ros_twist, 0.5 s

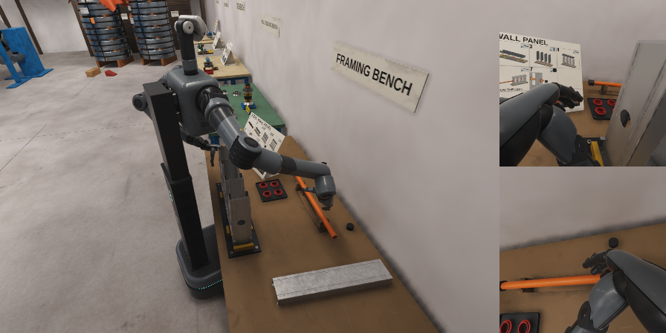R 406 -500 182, -5 80 -60, 71 -40 -58, 96, tips 17 -18 119, 30 111 121, 6 112 122, -19 112 118. L 169 45 146, 4 -75 -67, -99 8 -15, 96, tips 17 18 119, 30 -111 121, 6 -112 122, -18 -112 118. Base. Camera -266 -1155 984, 37 73 -57, 88 -47 -3

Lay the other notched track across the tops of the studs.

right_twist: {linear: {x: -0.056, y: -0.128, z: -0.049}, angular: {x: -0.43, y: 0.30, z: -0.45}}
right_gripper: {position: 0.096}
right_thumb: {thumb_x: 0.000, thumb_y: 0.000, thumb_z: 0.000}
right_index: {index_x: 0.000, index_y: 0.000, index_z: 0.000}
right_middle: {middle_x: 0.000, middle_y: 0.000, middle_z: 0.000}
right_ring: {ring_x: 0.000, ring_y: 0.000, ring_z: 0.000}
left_twist: {linear: {x: 0.000, y: 0.000, z: 0.000}, angular: {x: 0.00, y: 0.00, z: 0.00}}
left_gripper: {position: 0.096}
left_thumb: {thumb_x: 0.000, thumb_y: 0.000, thumb_z: 0.000}
left_index: {index_x: 0.000, index_y: 0.000, index_z: 0.000}
left_middle: {middle_x: 0.000, middle_y: 0.000, middle_z: 0.000}
left_ring: {ring_x: 0.000, ring_y: 0.000, ring_z: 0.000}
cmd_vel: {linear: {x: 0.000, y: 0.000}, angular: {z: 0.000}}
